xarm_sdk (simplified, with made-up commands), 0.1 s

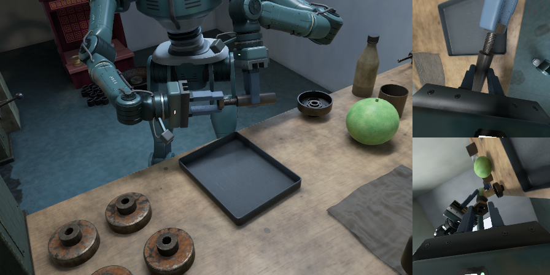R 526 162 998, -30 95 -12, -17 -18 -97, 32. L 497 247 991, 36 7 -93, -87 -34 -37, 27. Camera 1254 243 1445, -79 -13 -60, -10 99 -8
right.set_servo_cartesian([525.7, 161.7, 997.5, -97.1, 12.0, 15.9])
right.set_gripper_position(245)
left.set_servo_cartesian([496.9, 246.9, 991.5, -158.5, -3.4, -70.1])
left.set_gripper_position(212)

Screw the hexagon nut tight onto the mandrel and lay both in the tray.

right.set_servo_cartesian([524.4, 165.0, 998.5, -97.1, 12.0, 15.9])
right.set_gripper_position(1)
left.set_servo_cartesian([496.2, 246.7, 993.8, -158.3, -3.5, -70.1])
left.set_gripper_position(1)
